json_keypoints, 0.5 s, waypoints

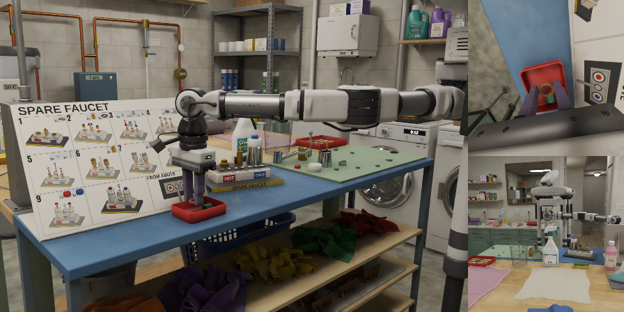R 496 644 907, -1 0 -100, 99 15 -1, 31. Base. Camera -339 1082 1208, 82 -54 -21, -55 -84 1
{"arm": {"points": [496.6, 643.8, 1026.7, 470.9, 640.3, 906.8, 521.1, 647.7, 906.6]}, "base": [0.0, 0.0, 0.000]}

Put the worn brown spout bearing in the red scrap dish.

{"arm": {"points": [496.3, 644.6, 998.6, 486.5, 642.8, 878.6, 506.5, 645.7, 878.6]}, "base": [-0.1, 0.0, 0.000]}
